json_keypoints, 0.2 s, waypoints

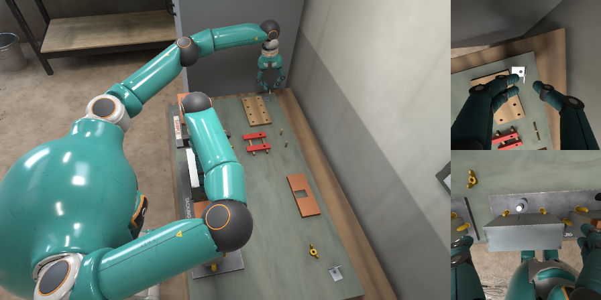R 345 115 138, 1 2 -100, 8 -100 -2, 126, tips 0 -91 135, 12 90 136, -12 90 137. L 641 508 87, 14 -5 -99, 97 -21 15, 22, tips 0 20 146, 12 -19 147, -12 -19 147. Base. Camera 350 -397 854, 8 61 -79, 99 -11 1
{"right": {"points": [344.1, 112.6, 258.2, 338.9, 187.4, 139.4, 351.1, 41.9, 137.0], "thumb": [0.0, -91.3, 134.9], "index": [11.5, 89.6, 136.3], "middle": [-11.5, 89.5, 136.9]}, "left": {"points": [624.5, 513.5, 205.4, 661.4, 503.5, 89.7, 620.9, 512.3, 83.6], "thumb": [0.0, 20.1, 145.5], "index": [11.5, -18.8, 146.8], "middle": [-11.5, -19.0, 146.8]}, "base": [0.0, 0.0, 0.000]}

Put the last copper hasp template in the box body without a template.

{"right": {"points": [436.8, 89.7, 251.7, 431.4, 164.5, 132.9, 443.5, 18.9, 130.6], "thumb": [0.0, -93.2, 133.4], "index": [11.5, 91.8, 134.7], "middle": [-11.5, 92.3, 135.0]}, "left": {"points": [624.7, 513.5, 205.6, 661.8, 503.4, 90.0, 620.8, 512.3, 83.9], "thumb": [0.0, 19.8, 145.8], "index": [11.5, -19.1, 147.1], "middle": [-11.5, -19.3, 147.1]}, "base": [0.1, -0.2, 0.000]}
